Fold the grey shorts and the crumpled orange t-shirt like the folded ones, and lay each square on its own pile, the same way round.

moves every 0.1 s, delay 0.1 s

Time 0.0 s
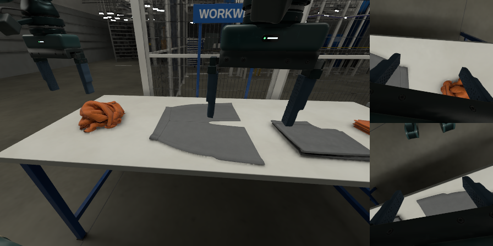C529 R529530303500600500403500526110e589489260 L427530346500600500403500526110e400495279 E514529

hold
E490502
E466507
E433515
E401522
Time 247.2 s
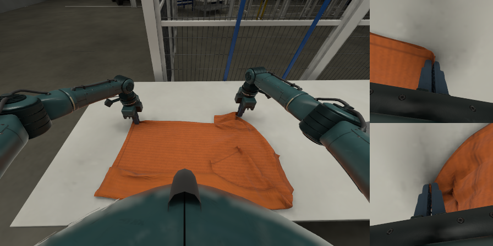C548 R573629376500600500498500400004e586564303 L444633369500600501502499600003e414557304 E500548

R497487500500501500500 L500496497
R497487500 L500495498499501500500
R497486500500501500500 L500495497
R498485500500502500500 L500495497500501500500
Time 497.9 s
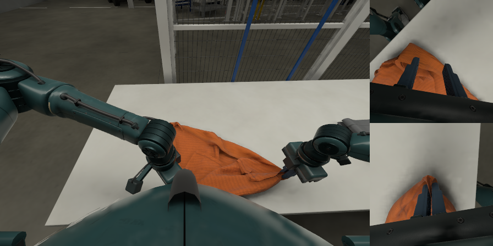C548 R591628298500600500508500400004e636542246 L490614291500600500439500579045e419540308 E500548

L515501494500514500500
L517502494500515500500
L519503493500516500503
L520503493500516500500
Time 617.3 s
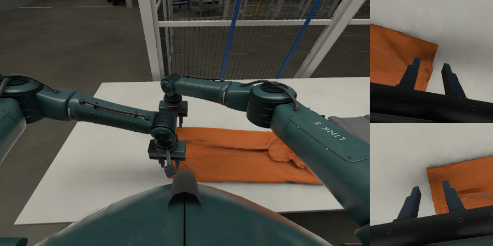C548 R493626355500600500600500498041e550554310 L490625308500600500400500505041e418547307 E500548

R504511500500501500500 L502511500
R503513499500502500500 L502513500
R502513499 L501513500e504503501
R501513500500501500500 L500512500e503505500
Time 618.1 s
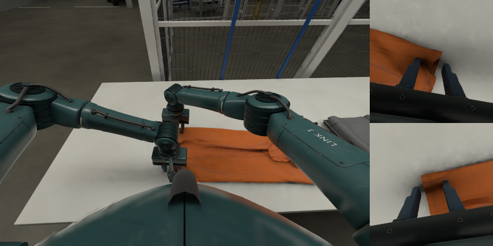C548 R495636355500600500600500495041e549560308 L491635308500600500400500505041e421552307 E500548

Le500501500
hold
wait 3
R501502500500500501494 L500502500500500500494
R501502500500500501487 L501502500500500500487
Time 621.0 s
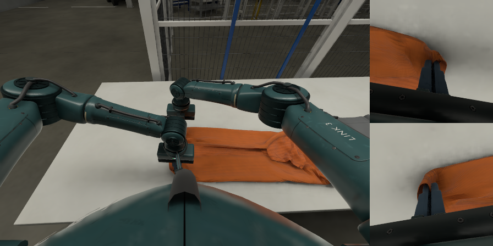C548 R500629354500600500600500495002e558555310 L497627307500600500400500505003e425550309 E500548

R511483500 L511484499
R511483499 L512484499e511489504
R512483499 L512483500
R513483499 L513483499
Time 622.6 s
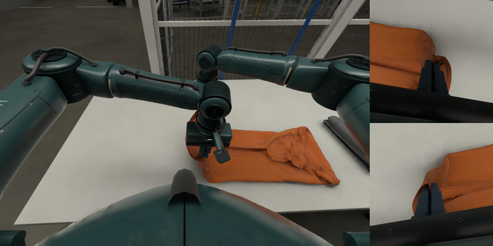C548 R522603352500600500600500495002e582541308 L518601306500600500400500506003e444538312 E500548

R506495500 L506496499
R502499500 L502499499
hold
hold
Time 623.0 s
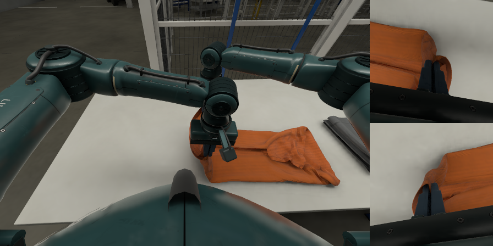C548 R524601352500600500600500495002e584540308 L521599305500600500400500506003e446537312 E500548

hold
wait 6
R496502500 L496503501
R492505501 L492505501
R490507501 L491507500
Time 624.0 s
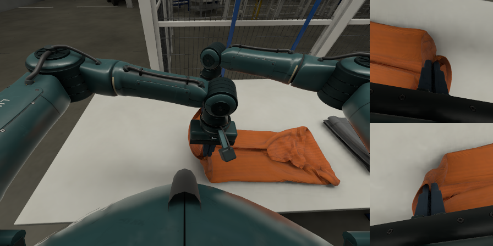C548 R523601352500600500600500495002e583540308 L520600306500600500400500506003e445537312 E500548

R491507501 L491507500
R491507500 L491507501
R491508500 L491507501
R491509501 L490508500
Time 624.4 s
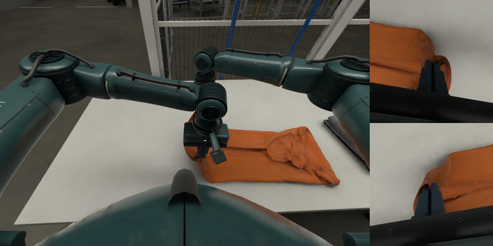C548 R519604352500600500600500495002e580542309 L516603306500600500400500506003e442539312 E500548

R490508501 L490509500
R489508501501500500500 L489509501
R489510501e490502502 L489509501
R489511501 L489510501e491500499
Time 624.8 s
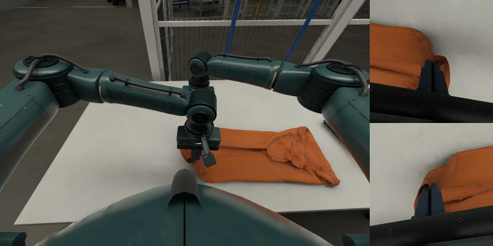C548 R515608353500600500600500495002e576544310 L511607306500600500400500506003e437541312 E500548

R489510501 L489511501e491501498
R488511500 L488511501
R488512501 L488513500
R489515501 L488514500
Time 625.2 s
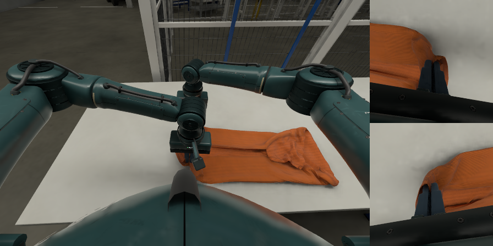C548 R510614353500600500600500495002e570546311 L506613307500600500400500505003e433543311 E500548

R488513501 L488513501
R488514501 L488514501
R488515501 L488515501
R488516501 L489515501
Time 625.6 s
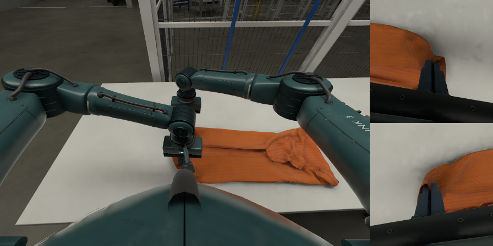C548 R505621354500600500600500495002e564550311 L501619307500600500400500506003e428546310 E500548

R489516501 L489515501
R489516500 L488516501
R489516501 L488517501
R489518501 L489518500
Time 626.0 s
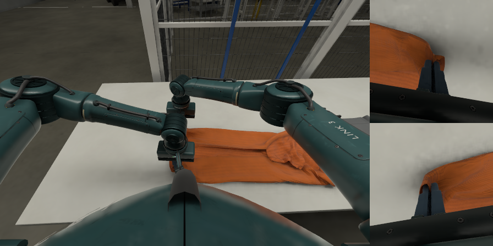C548 R500627354500600500600500495002e558555310 L496625307500600500400500505003e424550309 E500548

R489518501500500500510 L490518501500499500510
R491513500500500500505 L491513501500499500505
R494507501500500500509 L494507501500500500511
R497503501 L496503500
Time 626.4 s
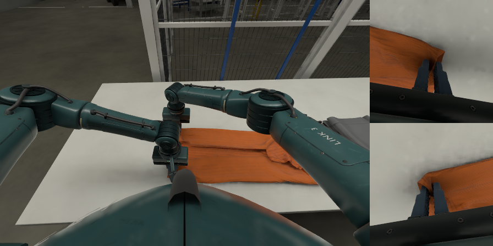C548 R495635354500600500600500495006e551559308 L491633308500600500400500505009e421554307 E500548

R497500500500500500522 L497501500500500500519
R498499500 L498499500
R497499500500500500510 L497499500500500500508
R494498501 L493498499e495495500
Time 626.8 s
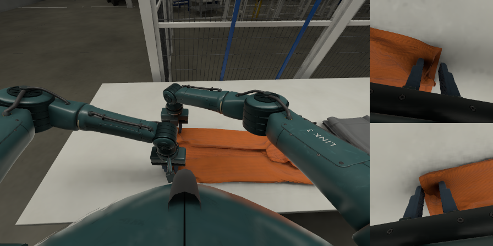C548 R494635355500600500600500495028e549560308 L490634308500600500400500505029e419554306 E500548

R490497501500500500505 L490497498500500500505
R490495502 L490494498
R493493502500500500504 L491493498500500500504
R497493502 L496493498
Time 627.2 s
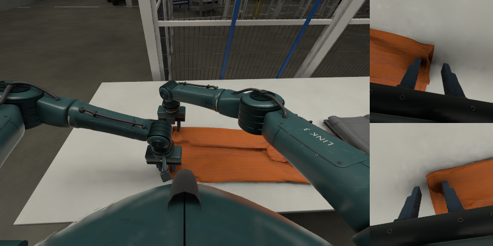C548 R491633355500600500600500495039e545558308 L487631308500600500400500505039e416550306 E500548

R501493503500500500503 L500492498500500500503
R503491502 L503491497
R505490502500500500504e507490503 L505491497500500500504
R508489503 L508490497
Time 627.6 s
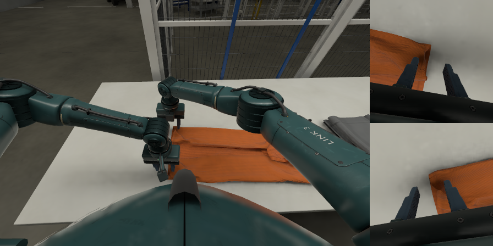C548 R490630356500600500600500495046e545557308 L485628307500600500400500505046e414548305 E500548

R510490503 L510489497
R506494501 L507493499
R502498500
hold
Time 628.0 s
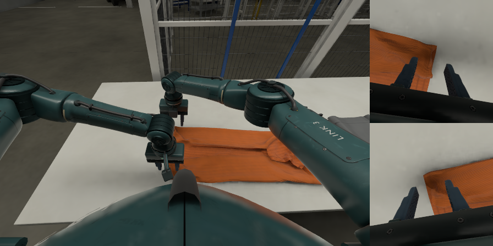C548 R493625357500600500600500495050e548553309 L489624305500600500400500505050e417547307 E500548

hold
R501503500 L502504498
R501507500 L503507496
R502510500 L504509495
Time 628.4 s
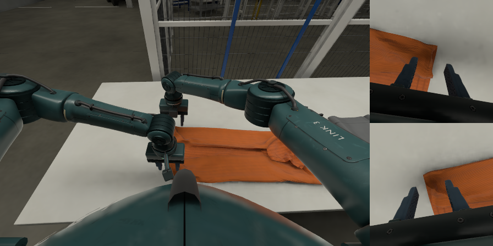C548 R493625357500600500600500495050e549554309 L489624305500600500400500505050e417547307 E500548

R502511500 L504511496500500500503
R501512500 L503512497
R500513500 L502513498
R500513500 L501513499
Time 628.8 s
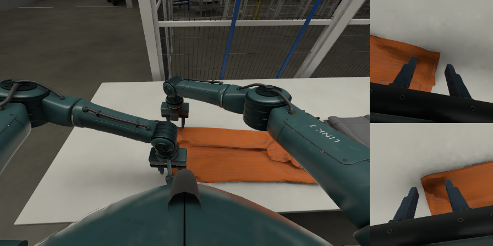C548 R494630357500600500600500495050e548556309 L491629303500600500400500505053e419551307 E500548

R500512500 L500512499
R501510500 L500510500
R500509500 L500509500e504501501
R500505500 L500506500e503500501
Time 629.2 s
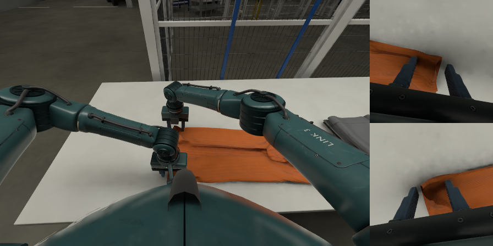C548 R494635357500600500600500495050e546559308 L491634303500600500400500505053e420554307 E500548

R500502500
hold
hold
hold
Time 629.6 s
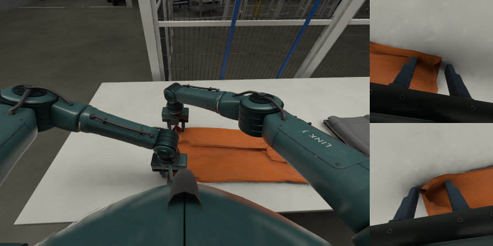C548 R494636357501600500600499495050e546560308 L491635303501600500400501505053e421554307 E500548

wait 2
R500502500500500501495 L500501500500500501492
R501502500500500501488 L501501500500500501485
hold
R501502500500500500490 L501501500499500500478
R501502500500500500490 L502501500
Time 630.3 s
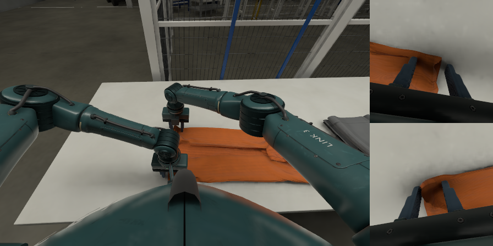C548 R495636357500600500600500495038e546560308 L491635303500600501400500505053e421554307 E500548

R501501500500500501490 L502501500500500500471
R501501500
R501502500500500501495 L501501500500500500476
R501502500
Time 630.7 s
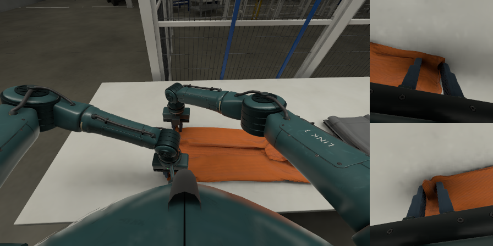C548 R495636357500600500600500495020e547560308 L492635303500600500400500505032e422554307 E500548

R501502500500500500492 L501501500500500501490
R501502500 L501501500500500501491
R501502500 L501501500500500500493
R502502500 L501501501
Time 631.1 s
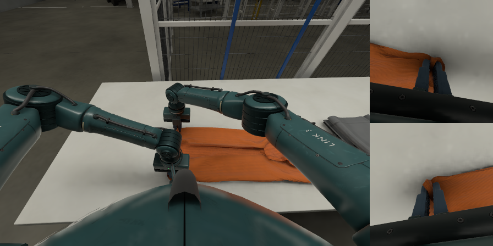C548 R496636357500600501600500495008e548560308 L493635303500600501400500505007e423554308 E500548

hold
L501501500
hold
hold
R504497500 L503496500
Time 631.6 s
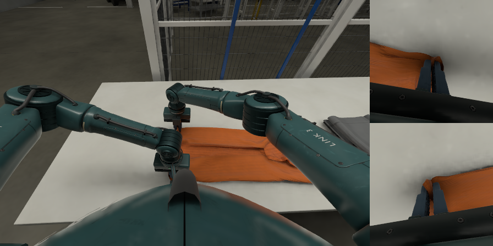C548 R496636357500600501600500495008e549560308 L493635303500600501400500505005e423554308 E500548

R506492499 L505491500
R507489499500500500495 L506488499
R506487499 L506487499
R507487500 L507487500
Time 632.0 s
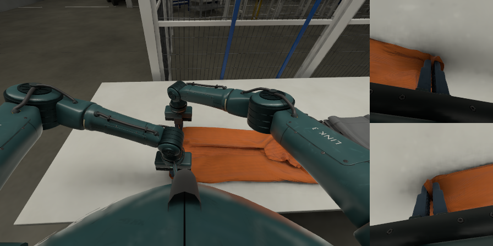C548 R498634357500600500600500495005e552558309 L495632303500600500400500505004e424553308 E500548

R507487500 L508487500
R509486500 L509486499
R510485499e513488503 L510484499
R511484499 L510484499
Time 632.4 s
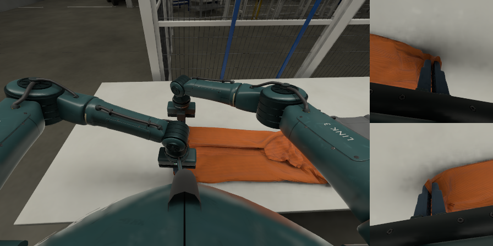C548 R501628357500600501600500495004e557555310 L498626303500600500400500505004e426550309 E500548

R511483499 L511484499
R512482499 L512483499
R513483499 L513482499
R514483499 L514483499
